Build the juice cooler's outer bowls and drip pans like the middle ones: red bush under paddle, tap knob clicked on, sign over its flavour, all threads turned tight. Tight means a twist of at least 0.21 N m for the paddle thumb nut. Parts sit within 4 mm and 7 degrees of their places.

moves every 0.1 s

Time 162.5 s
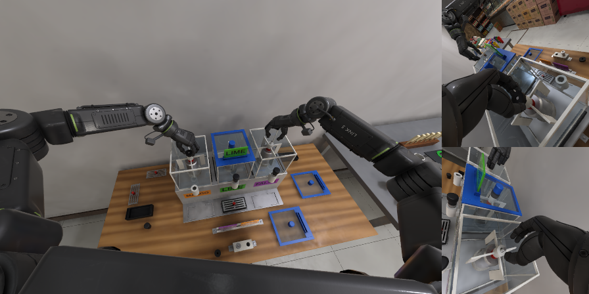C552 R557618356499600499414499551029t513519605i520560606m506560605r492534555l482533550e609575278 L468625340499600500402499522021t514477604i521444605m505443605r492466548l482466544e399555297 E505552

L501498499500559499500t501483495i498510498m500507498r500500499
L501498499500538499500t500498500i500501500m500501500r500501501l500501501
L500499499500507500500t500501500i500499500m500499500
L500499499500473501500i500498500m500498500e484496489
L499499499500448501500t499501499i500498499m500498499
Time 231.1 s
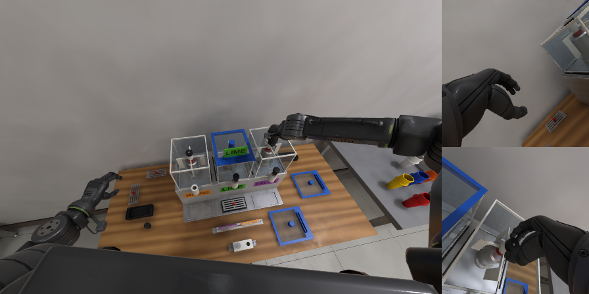C552 R557625355501600499494501600030t513520604i521561605m506563605r491536547l481536543e608548285 L404633309504583556492556418034t513484605i520438605m505437605r492466555l482467550e393583196 E505552

R500499499501445501500
R500497501502453501500i499500500e501496499
R501496503502459501500i500498500e507519494
R501498501501460501500t500502500i499498500m499498500r501498509l501497507e507540494
R502500499500453501500t500504500i499495500m499492500
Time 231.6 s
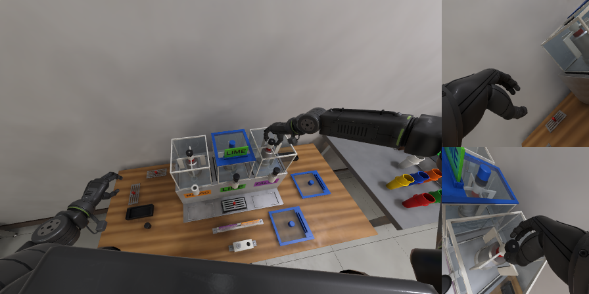C552 R557625355501600500430501572031t513519604i521561605m506564605r491535549l482534544e611550283 L404633309504583556492556418034t513484605i520438605m505437605r492466555l482467550e394583196 E505552

R502499498500443501500i499495500m499488500
R500499499500436501500t499498500i500495500m500495500l500500502
R498499499500435502500t500502500i499498500m500498499
R498499498500468502500t501515496i499493498m500494497r500500498l500500499e479509517
R500499497501512501500t502528490i498489496m500490495l501500498
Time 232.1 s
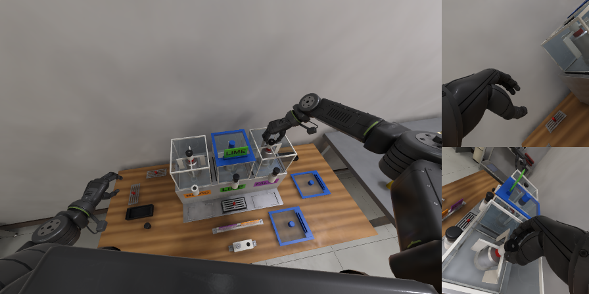C552 R557625355499600499400499498025t514520605i520557605m505557605r492534555l482533550e601563290 L404633308504583556492556418034t513484605i520438605m505437605r492466555l482467550e394582196 E505552

R501499497501548499500t502532488i499488496m500488495r500500497
R501498497501563499500t502530488m499488495l501500498e532473474
R500498498501561500500t502523492i499490497m499488496r499500498l500500498
R499499498501554501500t504525491i498488497m499485495r499500498l500500498
R499499498500547501500t505528489i497486496m500484494r500500498l500500498e505478496
